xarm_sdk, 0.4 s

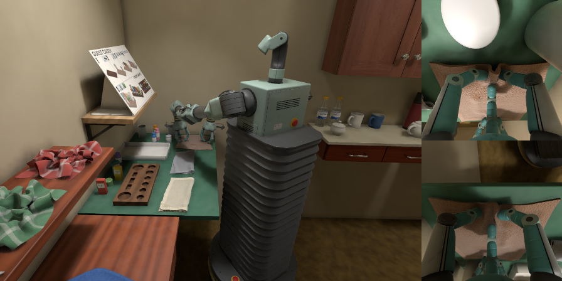R 541 18 817, 8 10 -99, -46 89 5, 29, tips 0 -28 146, 17 10 144, -17 10 144. L 641 166 815, -6 -10 -99, 100 -6 -5, 24, tips 0 20 144, 15 -8 144, -20 -11 145. Base. Camera -697 809 1511, 75 -50 -43, -54 -84 4
right.set_servo_cartesian([541.0, 17.9, 817.1, 177.2, 6.5, -152.7])
right.set_gripper_position(175)
right.move_thumb(0.0, -27.9, 145.9)
right.move_index(17.3, 10.3, 144.2)
right.move_middle(-17.3, 10.1, 144.4)
left.set_servo_cartesian([640.8, 166.2, 814.6, -177.0, 6.0, 86.9])
left.set_gripper_position(145)
left.move_thumb(0.0, 20.4, 143.9)
left.move_index(14.9, -8.4, 143.6)
left.move_middle(-19.9, -11.2, 145.5)
base.move(0.0, 0.0, 0.0)

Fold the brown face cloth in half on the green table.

right.set_servo_cartesian([538.1, 19.5, 812.0, 176.4, 6.0, -152.9])
right.set_gripper_position(127)
right.move_thumb(0.0, -20.7, 144.8)
right.move_index(14.4, 8.5, 143.7)
right.move_middle(-14.3, 8.2, 143.8)
left.set_servo_cartesian([637.8, 168.7, 809.7, -176.3, 5.9, 87.1])
left.set_gripper_position(257)
left.move_thumb(0.0, 29.0, 148.0)
left.move_index(27.3, -15.8, 147.2)
left.move_middle(-24.2, -13.8, 146.9)
